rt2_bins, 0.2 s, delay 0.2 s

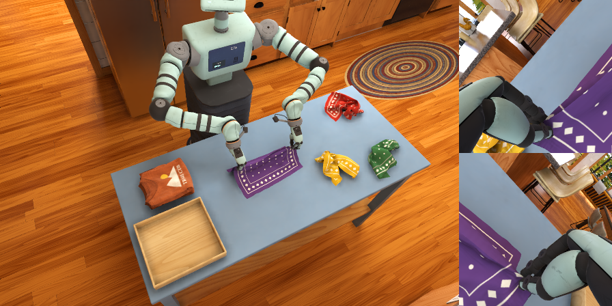R 570 -147 949, 0 0 -100, 100 -1 0, 0, tips 13 30 105, 18 40 105, 3 37 105. L 571 130 950, 0 0 -100, -100 0 0, 0, tips 13 -28 105, 18 -40 105, 7 -41 106. Base. Camera 1184 -519 2098, -50 26 -82, 42 91 3

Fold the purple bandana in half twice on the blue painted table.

0 128 128 138 128 128 128 255 128 128 128 128 128 128 128 128 128 127 128 138 128 128 128 255 128 128 128 128 128 128 128 128 128 128 128 128
